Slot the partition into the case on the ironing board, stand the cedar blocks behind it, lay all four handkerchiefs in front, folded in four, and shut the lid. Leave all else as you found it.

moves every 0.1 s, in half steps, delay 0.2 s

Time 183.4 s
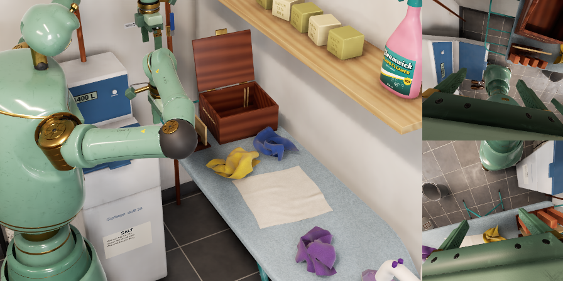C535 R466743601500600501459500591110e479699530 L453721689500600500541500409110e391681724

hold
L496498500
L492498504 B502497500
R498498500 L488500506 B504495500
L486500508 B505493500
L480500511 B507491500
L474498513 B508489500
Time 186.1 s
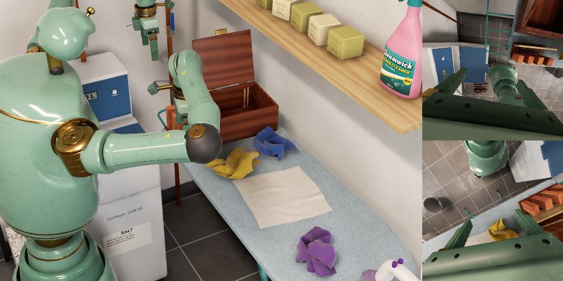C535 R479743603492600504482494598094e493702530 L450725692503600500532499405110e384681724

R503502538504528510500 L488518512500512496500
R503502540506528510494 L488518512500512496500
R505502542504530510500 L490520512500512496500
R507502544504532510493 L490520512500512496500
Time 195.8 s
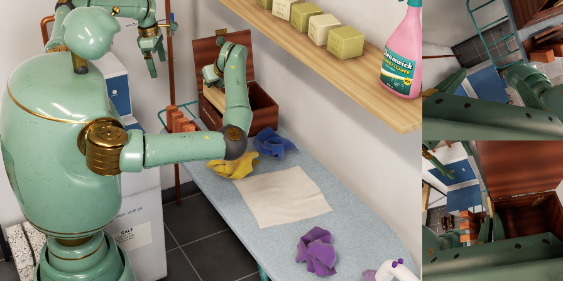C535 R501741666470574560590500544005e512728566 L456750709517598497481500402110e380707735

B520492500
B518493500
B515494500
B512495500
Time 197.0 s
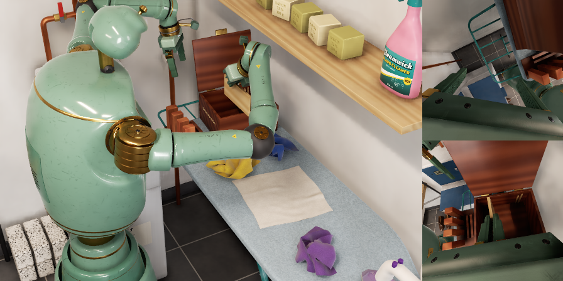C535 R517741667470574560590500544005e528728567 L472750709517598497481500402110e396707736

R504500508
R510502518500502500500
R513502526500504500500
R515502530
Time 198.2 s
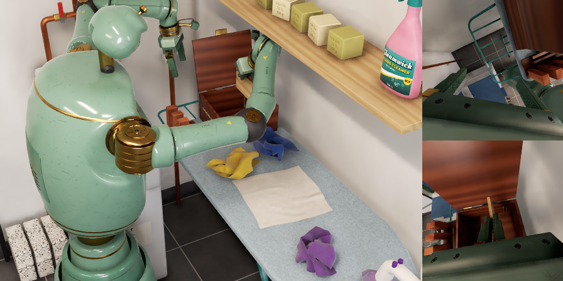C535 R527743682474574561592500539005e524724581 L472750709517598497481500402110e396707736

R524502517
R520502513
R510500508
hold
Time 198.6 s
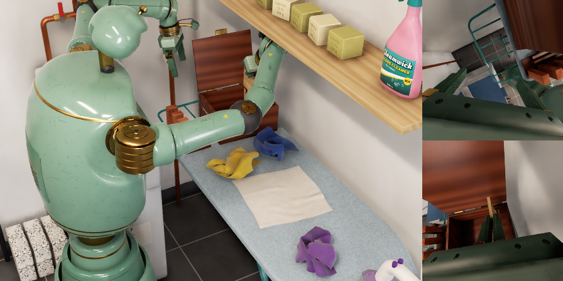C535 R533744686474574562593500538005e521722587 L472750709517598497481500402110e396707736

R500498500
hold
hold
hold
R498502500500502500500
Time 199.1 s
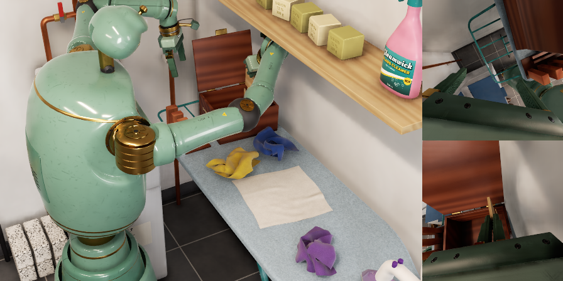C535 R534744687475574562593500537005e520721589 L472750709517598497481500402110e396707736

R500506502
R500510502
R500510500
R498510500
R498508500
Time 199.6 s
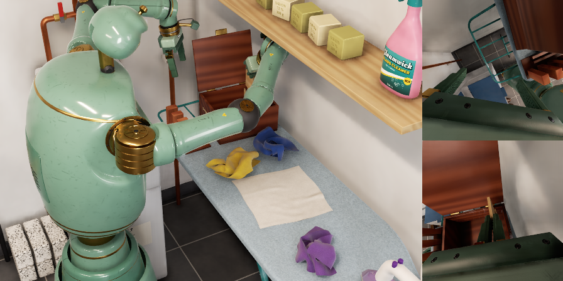C535 R534745688475574562593500537005e520722589 L472750709517598497481500402110e396707736

R498508500
R500510500
R500512500
R498512500
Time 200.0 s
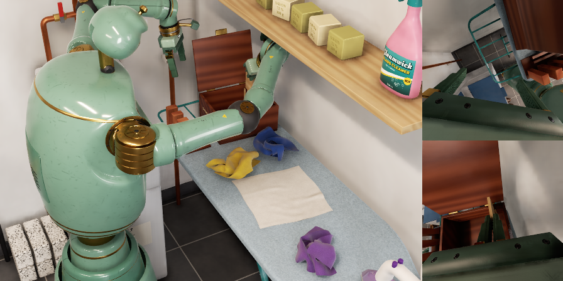C535 R534747688475574562593500537005e520723589 L472750709517598497481500402110e396707736

R498510498
R498510498
R498510500
R500510500
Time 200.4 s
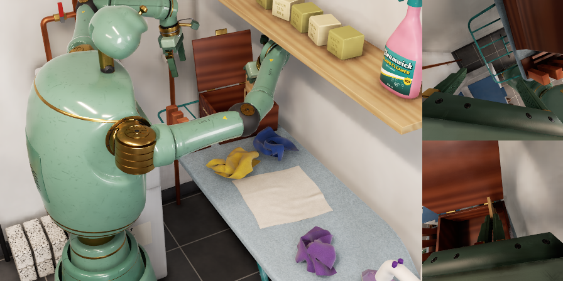C535 R534750688475574562593500537005e520724588 L472750709517598497481500402110e396707736

R500510500
R498510500
R498510500
R498510500
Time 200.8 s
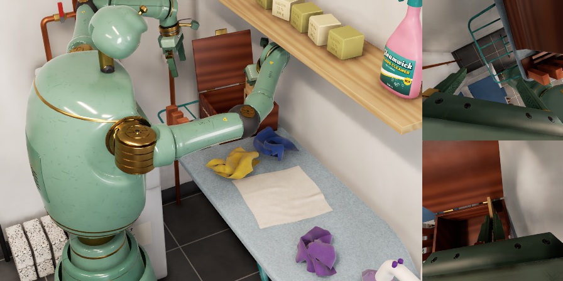C535 R534752688475574562593500537005e520726588 L472750709517598497481500402110e396707736

R500510500
R500510500
R498512500
R498512500
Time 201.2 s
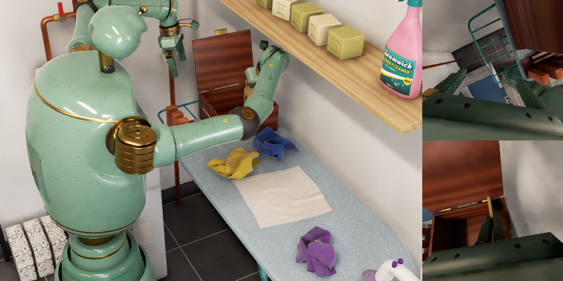C535 R534755688475574562593500537005e520727588 L472750709517598497481500402110e396707736

R498512500
R498510500
R498510500
R500510500
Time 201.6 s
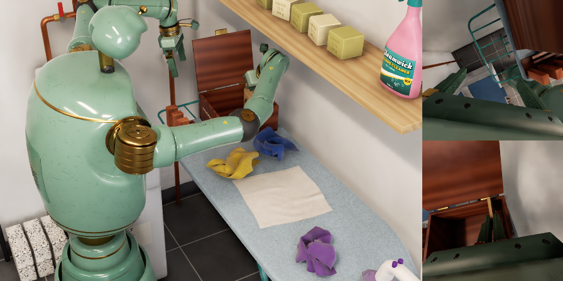C535 R534758688475574562593500537005e520729588 L472750709517598497481500402110e396707736

R500510500
R498510500
R498510500
R498512500
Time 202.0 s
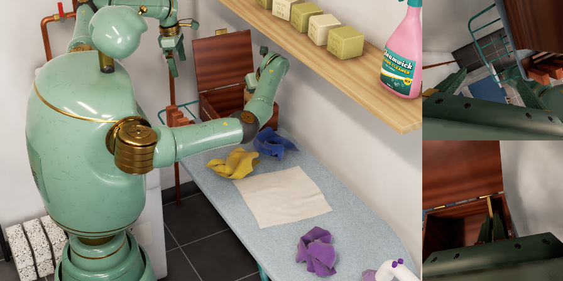C535 R534760688475574562593500537005e520730588 L472750709517598497481500402110e396707736

R498512500
R500510500
R500510500
R498510500
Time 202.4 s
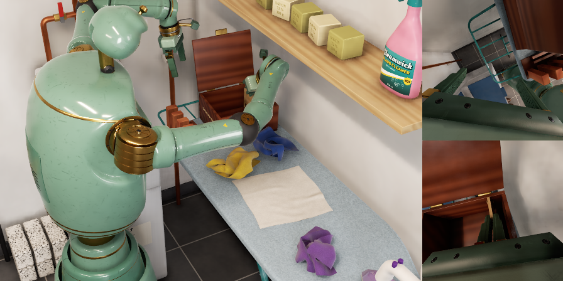C535 R534762688475574562593500537005e519732587 L472750709517598497481500402110e396707736

R498510500
R498510500
R498510500
R498510500
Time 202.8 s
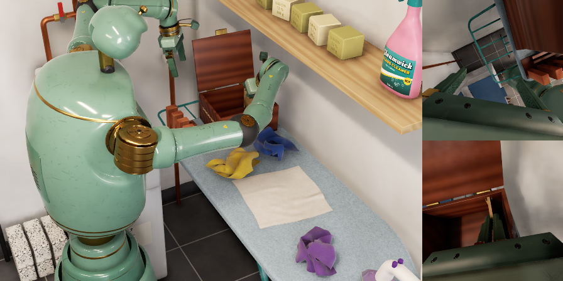C535 R534765688475574562593500537005e519733587 L472750709517598497481500402110e396707736

R500510500
R500510500
R500498500
hold
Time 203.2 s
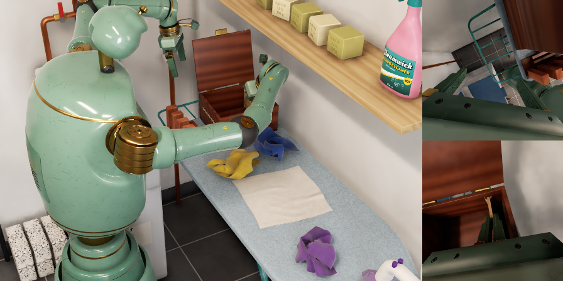C535 R534767688475574562593500537005e519734587 L472750709517598497481500402110e396707736

hold
hold
hold
hold
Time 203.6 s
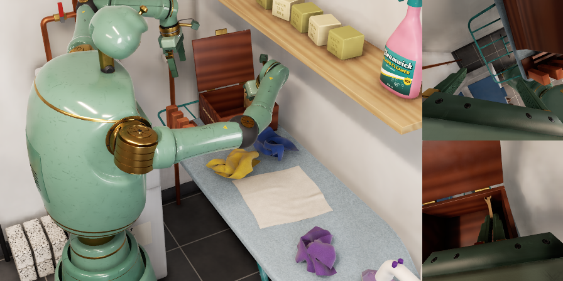C535 R535766688475574562593500537005e519734587 L472750709517598497481500402110e396707736

R498500500500500500512
hold
hold
R500498498
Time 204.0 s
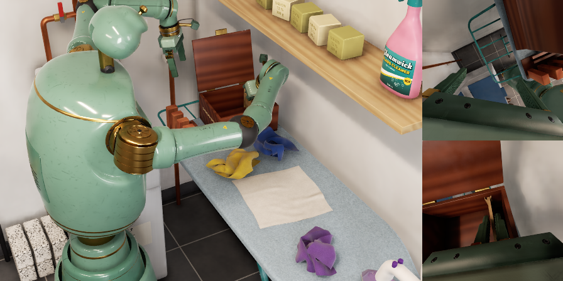C535 R534767688475574562593500537017e519734587 L472750709517598497481500402110e396707736

hold
hold
hold
R500486500
R500474500
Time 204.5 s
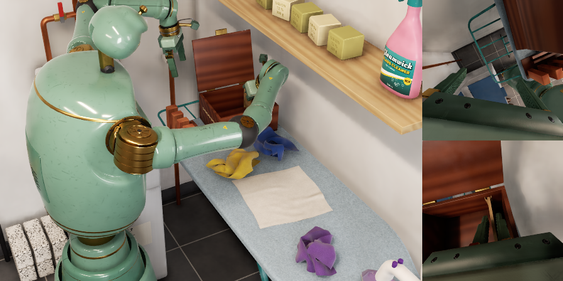C535 R534766688475574562593500537017e519734587 L472750709517598497481500402110e396707736

R498462498
R498458498
R500458498
R500468500
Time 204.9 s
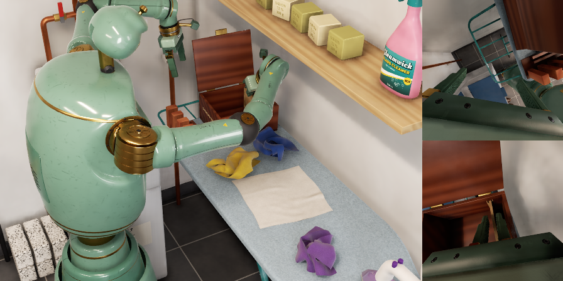C535 R534761688476574562593500536017e520731587 L472750709517598497481500402110e396707736

R500480500
hold
hold
hold
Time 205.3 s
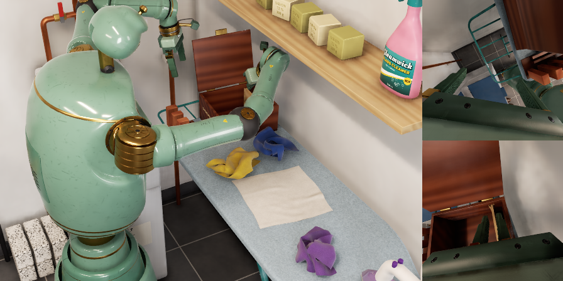C535 R534755688475574562593500537017e520727588 L472750709517598497481500402110e396707736

R484492486500498498504
R469484475500498498509
R459478465500498500500
R453478461500496502505
R447486455
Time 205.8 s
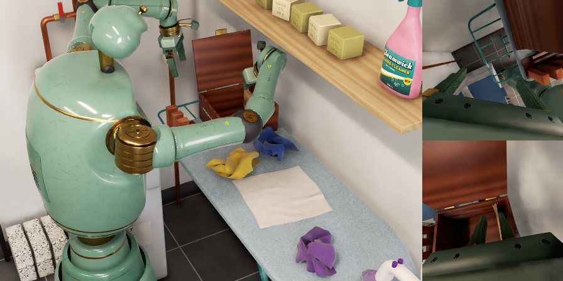C535 R532754685476575562593499537026e522728584 L472750709517598496481500402110e396707736

R443492450500496500505
R436496442500496500500
R430498438500496502505
R426500434500494502500e509524446
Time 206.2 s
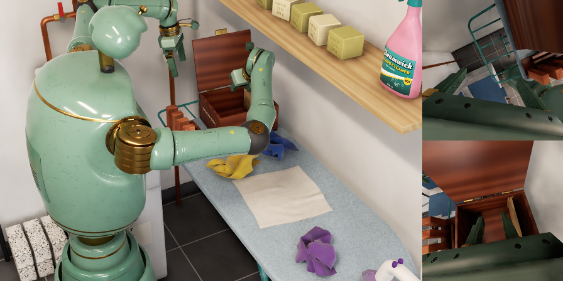C535 R521751676475574562592499539036e526730573 L472750709517598496481500402110e396707736

R424498432500494500505e507522448
R424498432e505518452
R426500434498496502503
R432502440
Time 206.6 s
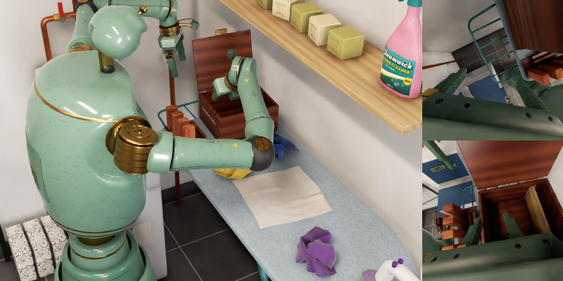C535 R506750662473574562591498541046e528734561 L472750709517598496481500402110e396707736

R439502446498496502500
R443504452
R447508459500496500500
R453510465
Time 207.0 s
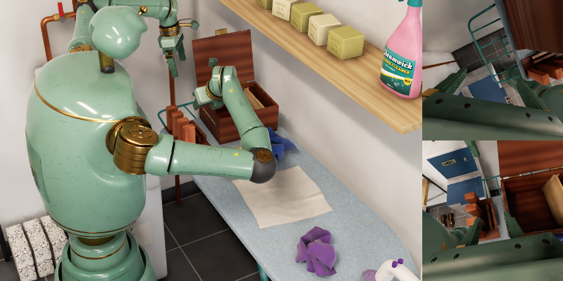C535 R492751650472574561590499543049e529737553 L472750709517598496481500402110e396707736

R459510471
R473506481
hold
hold
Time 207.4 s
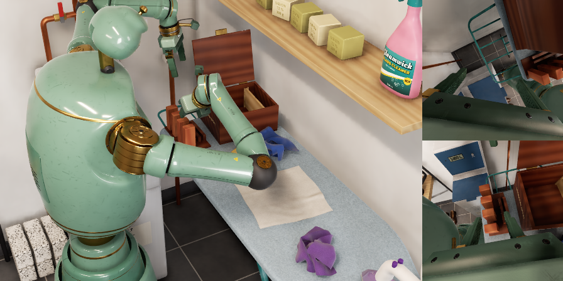C535 R482753642471574560590499544049e529739549 L472750709517598497481500402110e396707736

hold
hold
R500506498
R500514496500500502500
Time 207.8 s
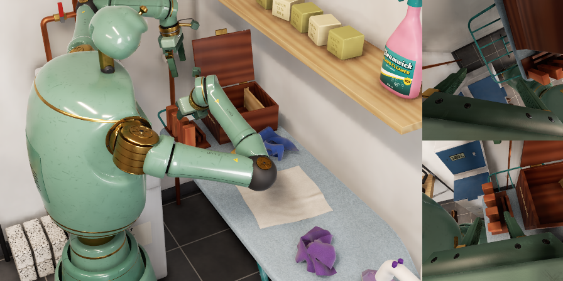C535 R481753641471574560590499545049e529739549 L472750709517598497481500402110e396707736

R500522496
R500526494
R498530494
R500528494
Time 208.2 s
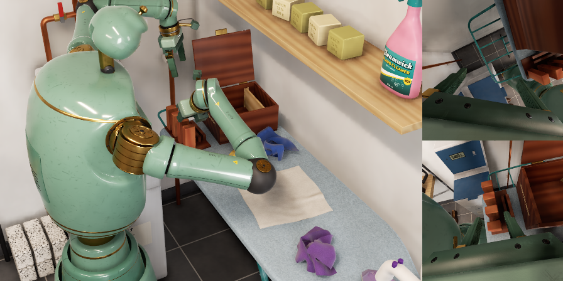C535 R481756641470574560590500545049e528741547 L472750709517598497481500402110e396707736

R500524494
R498518496500498500500
R498510498
hold
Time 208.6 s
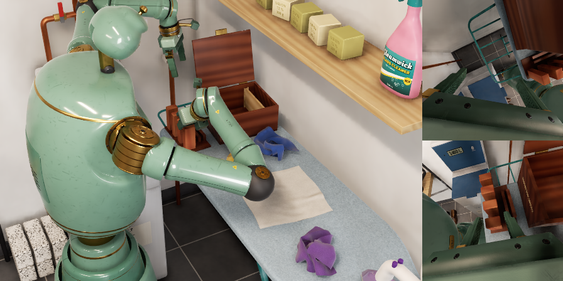C535 R481762640470574560590500544049e527744545 L472750709517598497481500402110e396707736

hold
hold
R500498500500500500467
hold
hold
